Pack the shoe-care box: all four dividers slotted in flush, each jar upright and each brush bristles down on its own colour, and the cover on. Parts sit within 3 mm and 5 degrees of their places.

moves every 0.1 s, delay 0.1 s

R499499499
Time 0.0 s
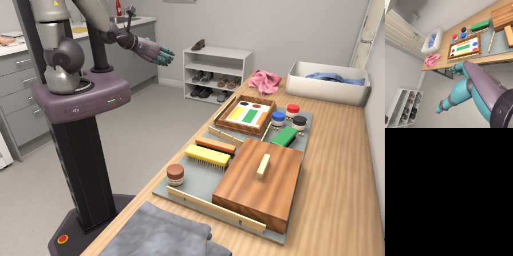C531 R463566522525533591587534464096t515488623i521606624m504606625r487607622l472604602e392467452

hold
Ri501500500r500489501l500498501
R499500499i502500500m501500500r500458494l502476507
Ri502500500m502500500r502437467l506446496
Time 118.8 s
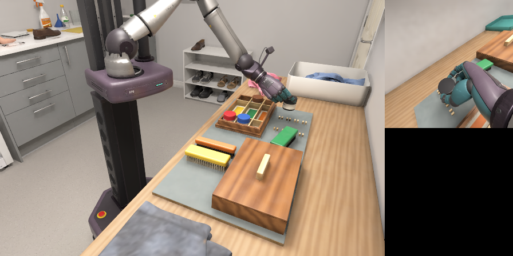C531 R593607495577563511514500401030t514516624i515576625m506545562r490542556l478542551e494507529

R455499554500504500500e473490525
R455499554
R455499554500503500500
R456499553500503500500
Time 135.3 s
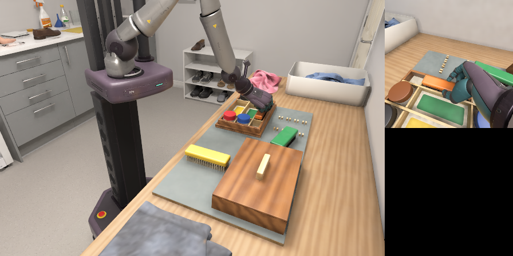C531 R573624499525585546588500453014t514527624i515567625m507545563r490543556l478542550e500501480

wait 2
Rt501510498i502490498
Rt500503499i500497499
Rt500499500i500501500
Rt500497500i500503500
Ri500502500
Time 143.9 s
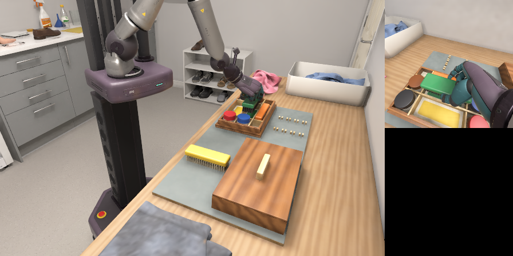C531 R561613504524586546589500454029t514516624i515576625m506545563r490543556l478541551e489489484

hold
hold
hold
R498507500501500499500
R498513501502500499500
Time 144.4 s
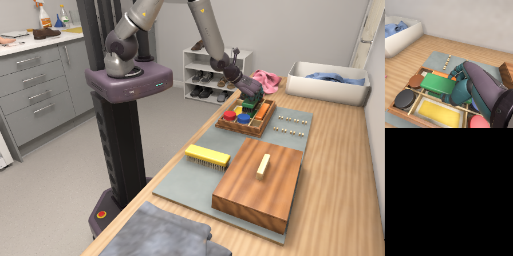C531 R561613504524586546589500454029t515516624i515576625m506545563r490543556l478541551e490489484

R498517501501500498500
R498516501500500497500
R498514501498500495500e514514510
R497512501497500494500e513514513
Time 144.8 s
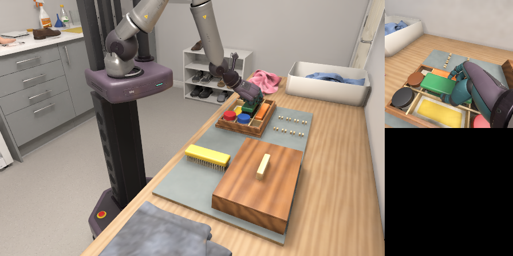C531 R561618505526585546589498454029t515516624i515576625m506545563r490543556l478541551e494494484

R496511502496500492500
R496510501496500492500
R496510501
R498509500
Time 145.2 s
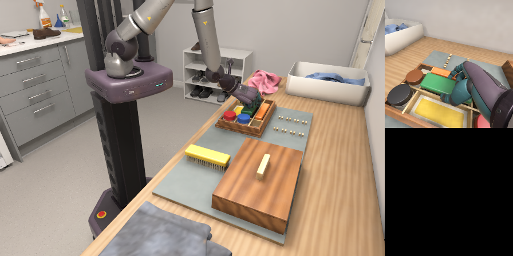C531 R561622505532584543588489454029t515516624i515576625m506545563r490543556l478541551e498498488

hold
R499503500
hold
hold
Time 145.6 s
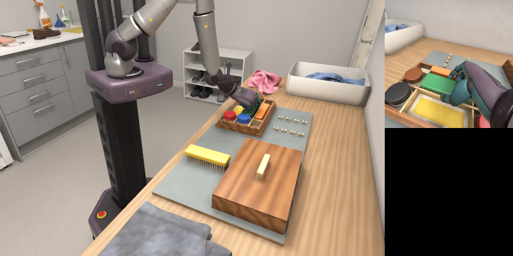C531 R561624505533584543588488454029t515516624i515576625m506545563r490543556l478541551e500500488

hold
Rt501511498i501489498
Rt500504500i500496500
Rt500499500i500501500
Rt500497500i500503500
Rt500496500i500504500
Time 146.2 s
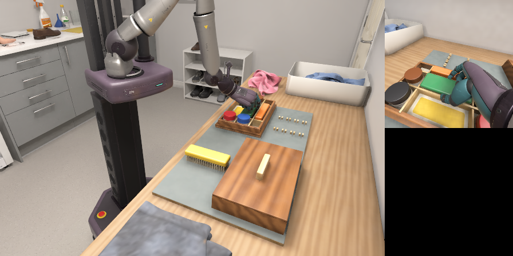C531 R561624505533584543588488454031t514515625i514577626m506545563r490543556l478541551e500500488

Rt500497500
Rt500499500m500499503r500498502l500499502
Rm500499506r500497504
hold
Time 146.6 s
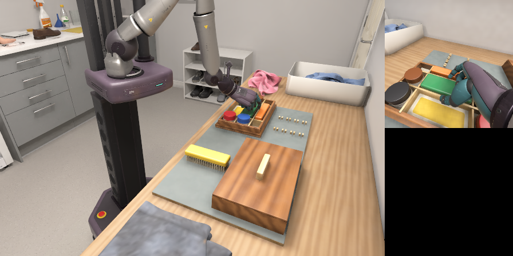C531 R561624505533584543588488454035t514512624i514580626m506544564r490542557l478541552e500500488

Rm500500504r500500502l500500502
Rr500500502
hold
Rr500500502l501500501
hold
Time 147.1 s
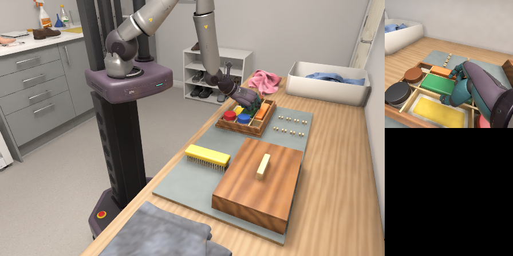C531 R561624505533584543588488454035t514512624i514580626m506544569r490541562l478540555e500500488

hold
R497489497500502500500l500499501
R493479492500505500500
R487477483500510500500m500500501r500500501
R480482473500515501500m500500503r500500502l500500502
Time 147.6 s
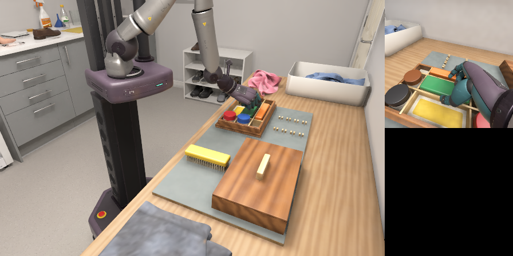C531 R559619503535584541586488450035t514512624i514581626m506544570r490541562l478540556e496496489

R475490465501520501500m500500504l501499502
R471495459501523501500r500500502l501499502
R469498457501525501500r500500502l500500502e493493507
R468499456501525502500m500500501e494494507
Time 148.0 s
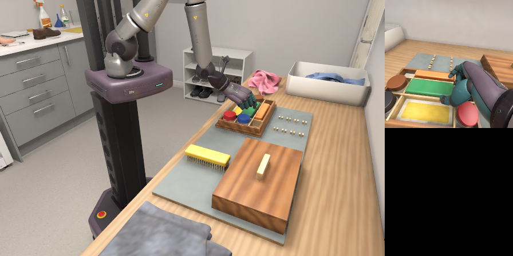C531 R552617491543584533573490432035t514512624i514581626m506544573r490541565l479539559e492492489

R468499456501525502500l500500501
R469499456501525502500
R469499456501526501500
R469500456501526501500t501496500i501505500
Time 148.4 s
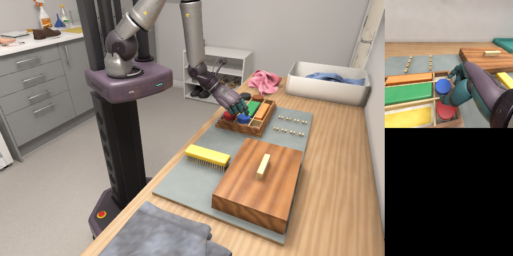C531 R542617476549585522551493415035t514512624i514581626m506544574r490541566l479539560e491490490

R469500456501526501500
R469500457501525501500
R469500456502525501500i500501500
R469500456502525501500
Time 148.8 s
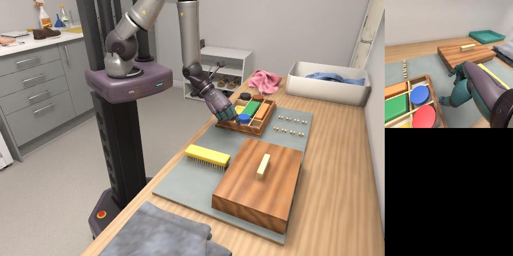C531 R533617462552585509526494404041t515508624i515585626m506544574r490541566l479539560e490490489

R469499456502526501500
R470499457502526501500
R470499456501526500500
R470500456501525500500
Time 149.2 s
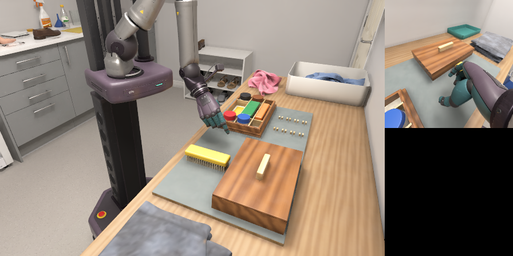C531 R524617448552585496498497400041t516508624i515585626m506544574r490541566l479539560e489489486

R470500456501525500500e500500493
R470500456502525500500e499500493
R471499458502525500500e499500493
R472500461502523500500
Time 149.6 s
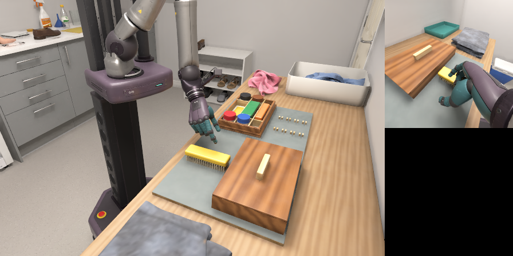C531 R514617433550585484471499404041t516508624i515585626m506544574r490541566l479539560e489489483

R478505468501519500500
R484510478501513500500
R490510487
hold
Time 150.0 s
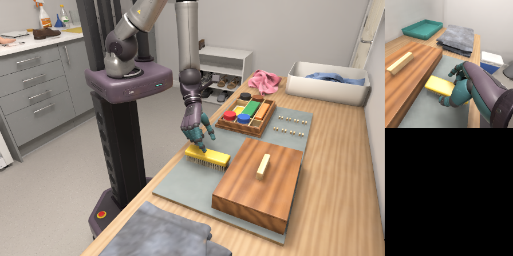C531 R509620425546586477455500410041t516508624i515585626m506544574r490541566l479539560e491491480

R497502498500502500500
hold
hold
hold
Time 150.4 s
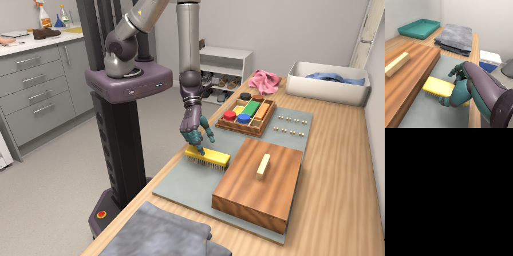C531 R508620424546586476454500411041t516508624i515585626m506544574r490541566l479539560e491492479

hold
R498508500
R498515500
R498519500
R498517500
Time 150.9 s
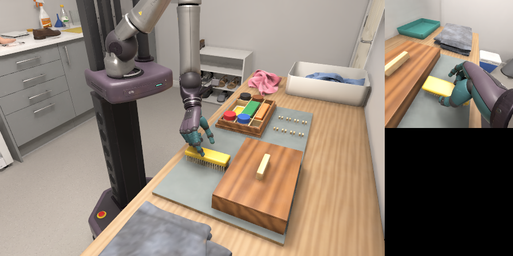C531 R508624424546586476454500411041t516508624i515585626m506544574r490541566l479539560e494495478

hold
R498505500
hold
Rt500505500i500496500
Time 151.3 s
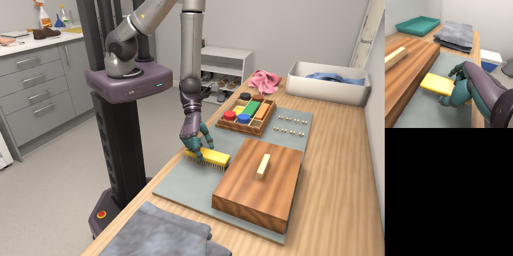C531 R508627424546586476454500411041t516508624i515585626m506544574r490541566l479539560e496498477

hold
Ri500496500
Rt500504500i500495500
Ri500495500
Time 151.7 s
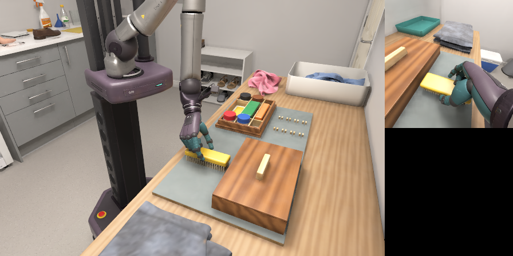C531 R508627424546586476454500411034t515513624i515580626m506544574r490541566l479539560e496498477

Rt500503500i500495500
Rt500504500i500495500
Rt500502500i500497500
Rt500507499i501492499m500500498r500500499l500501498
Rt500513498i501487497m500500497r500500497l501500497
Rt500514498i501486497m500500497l501501497
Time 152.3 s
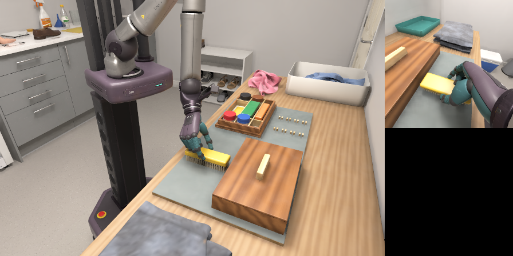C531 R508627424546586476454500411030t515515624i515576626m506544573r490541565l478539558e496498477

Rt501516497i501485497m500500497r500500497l501501497
Rt501516498m500500497r500500497
Rm500500497l500500498
Rt501515498m500500497r500500497l500500498
hold
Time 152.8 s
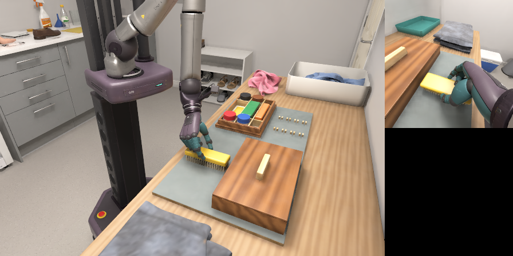C531 R508627424546586476454500411029t515516624i515576625m506544567r490541560l479540554e496498476

Rm500500497r500501497l500501498
R499499500
R499493500m500500497r500501498l500501498
R499487500
R499481500
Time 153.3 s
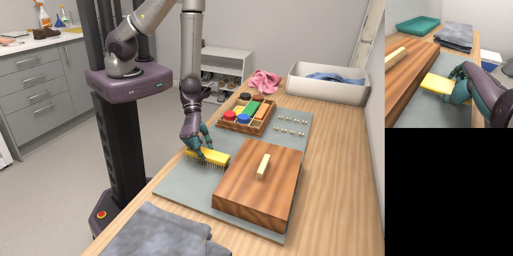C531 R508625424546586476454500411029t515516624i515575625m506544564r490542557l478541551e495496477

R499479500m500501499r499501499
R499483500
hold
hold
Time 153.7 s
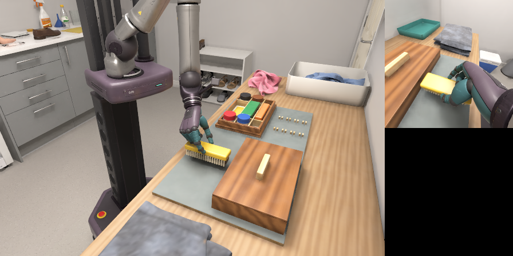C531 R508620424546586476454500411029t515516624i515575625m506545563r490542556l478541551e491492479

hold
hold
R499486503500499500500
R501473507500496500500
R506468517500491500500
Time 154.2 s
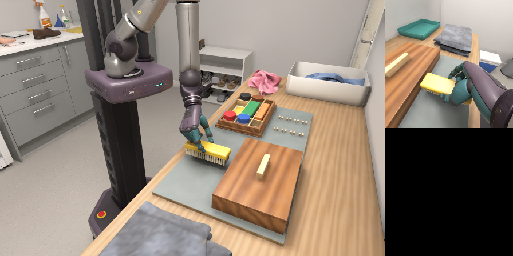C531 R508618424546586477454500411029t515516624i515575625m506545563r490542556l478541551e488488481

R510473527500485500500
R515483537500480500500
R518491543500477499500
R520496547500475499500
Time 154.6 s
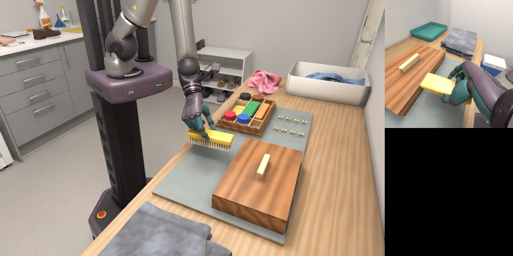C531 R512610433549586484469500405029t515516624i515575625m506545563r490542556l478541551e480482485

R520498547500475499500
R521499548500474500500
R521499548500474500500
R521499548500474499500
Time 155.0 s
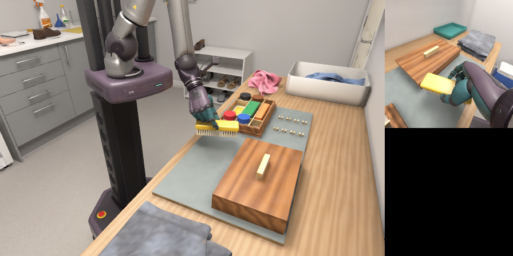C531 R519610448551586498496500400029t515516624i515575625m506545563r490542556l478541551e478481487

R521499548500474499500e499499508
R521499548501474499500e500499507
R521499548501474500500e500500506
R521499548501475500500
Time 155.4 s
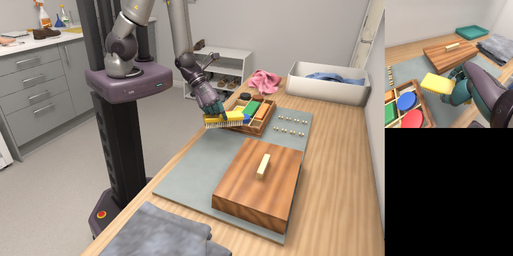C531 R527610466550586514528500404029t515516624i515575625m506545563r490542556l478541551e478481489

R521499548500475499500
R521499548500474499500
R522499548500474499500
R522498548500474500500
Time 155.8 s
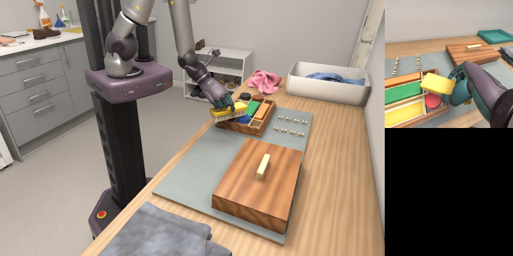C531 R533610480545586526550500413029t515516624i515575625m506545563r490542556l478541551e479481490

R522498548500474500500
R521499548501474500500
R522499547501474500500
R521499546501475500500
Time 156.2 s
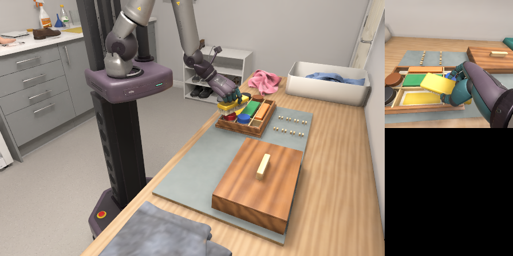C531 R540610496536586537572500431029t515516624i515575625m506545563r490542556l478541551e480482489

R520499544500477499500
R516504535500481499500
R511509525500487499500
R506509514501492500500
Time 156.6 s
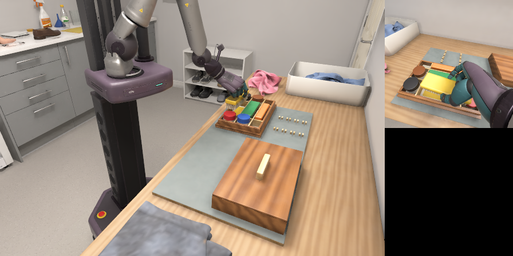C531 R546611509526586545587500450029t515516624i515575625m506545563r490542556l478541551e484485488

hold
hold
R499500501
hold
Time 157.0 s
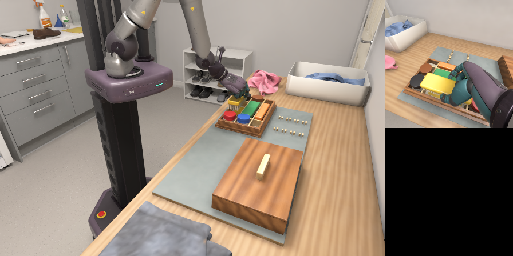C531 R548613511523585547589500455029t515516624i515575625m506545563r490542556l478541551e486486487

hold
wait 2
R499506500
R499513500499500499500
R499517500
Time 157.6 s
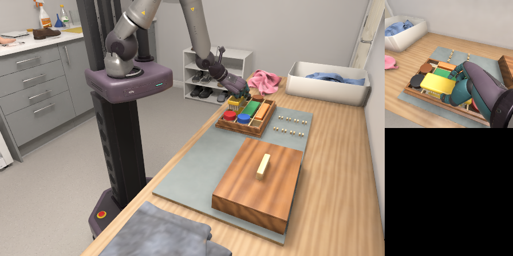C531 R548614512523585547589500455029t515516624i515575625m506545563r490542556l478541551e488488487

R499516500499500498500
R498514500498501496500
R497512501497501493500e516516514
R496511501496500492500
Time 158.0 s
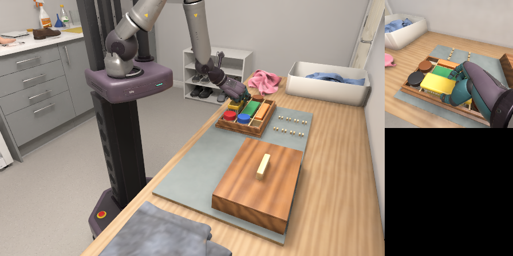C531 R548619512526585545589497455029t515516624i515575625m506545563r490542556l478541551e493492489

R496510501496500492500
R497510501497500494500
R498509500
hold
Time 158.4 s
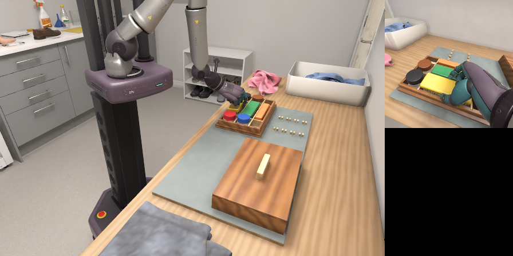C531 R547622512532585542588489455029t515516624i515575625m506545563r490542556l478541551e497497492

R499503500
hold
hold
hold
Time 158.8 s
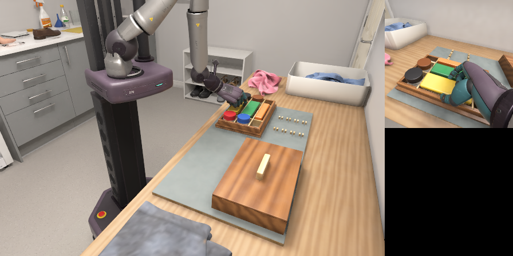C531 R547624512533585542588488455029t515516624i515575625m506545563r490542556l478541551e498498492

Rt500511499i502489499
Rt500504500i501496500
Rt500499500i500501500
Rt500496500i499503500
hold
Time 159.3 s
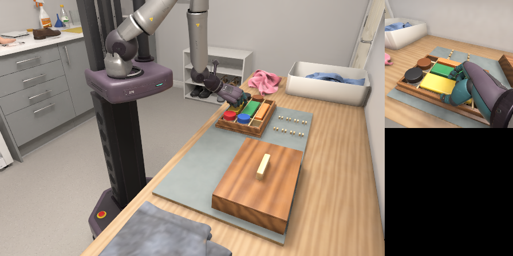C531 R547624512533585542588488455031t515515625i515578625m506545563r490542556l478541551e498498492

Rt500497500i500502500
hold
hold
Ri500502500
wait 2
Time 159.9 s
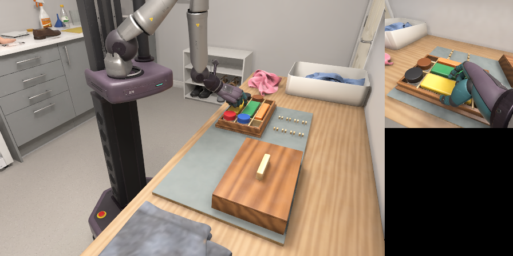C531 R547624512533585542588488455035t515512624i515580625m506545563r490542556l478541551e498498492

hold
R499485498
R499471495i500501499
R499460484m500499503r500499502l500499501
R498459471t500501500i501500500m500499507r501497503l501497503
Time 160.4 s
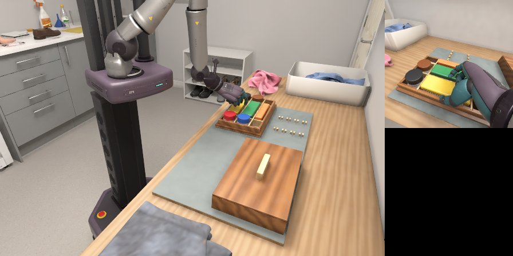C531 R548619511533585542588488455036t515512624i515581625m506545563r490542556l478541551e493492491

R499469453501500501500i500500501m500498507r500499506l500498505
R499481440t500504500i500497501m500500508r500499508l501499507
R499491430502500501500t500504500i500495500m500500505
R499497427502500501500t500503500i500498500e486500448
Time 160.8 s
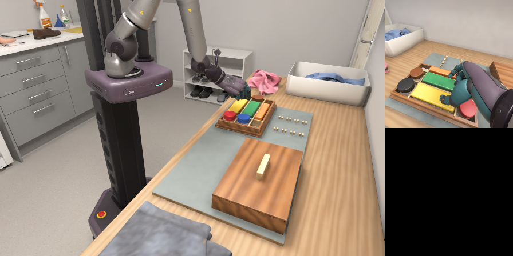C531 R547610497533585542588489455032t515514625i515579626m506543572r490540564l479539558e484486478

R499498425502500501500t500505499i500495499e486503448
R499499425502500501500t500499500i500499500m500500501e485505450
R499499424t500504500i500495500m499500500
R499500424502500501500t500499500i500501500m500500501
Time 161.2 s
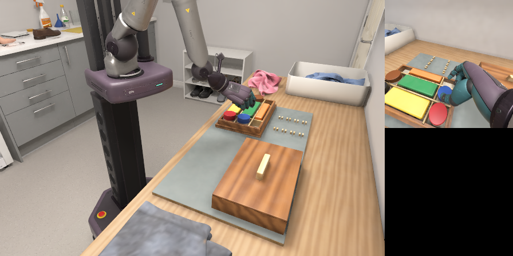C531 R548609473532584544588491454028t515517624i515575625m506543574r490540566l479539559e479487462

R499500424t500506499i500495499m500500499r500500499
R498499425502500501500t500499500i500500501m500500501r500501500
R498500425t500504500i500496500m500500499e484514462
R498499425t500499500i500501500m500500501r500500501e488515467
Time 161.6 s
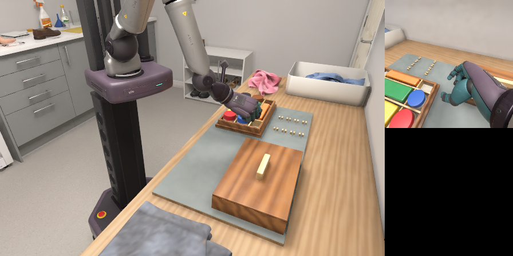C531 R548609450531583546589493454024t515519624i515573625m506543574r490540566l479539559e473490448

R498500425501500501500t500501500e493517472
R499499424502500501500t500503500i500498500e497519474
R498500424502500501500t500504500i500496500m500500499r500500499
R498500426502500501500t500503500i500497500m500501500r500500499
